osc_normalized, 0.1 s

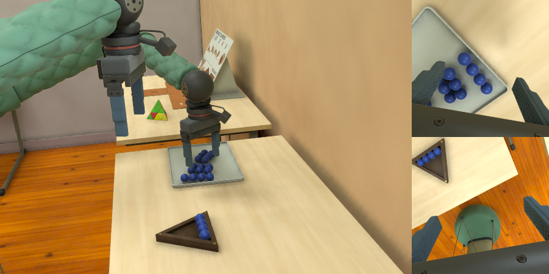R 730 -200 1118, 0 0 -100, 0 -100 0, 110. L 795 227 852, 1 -1 -100, -66 -75 0, 91. Camera 978 -998 1389, -13 92 -36, 99 12 -6

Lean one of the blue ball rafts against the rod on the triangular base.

[-0.001, 0.002, 0.001, 0.000, 0.000, 0.000, -1.00, -0.014, 0.141, -0.009, 0.000, -0.001, 0.072, -0.65]
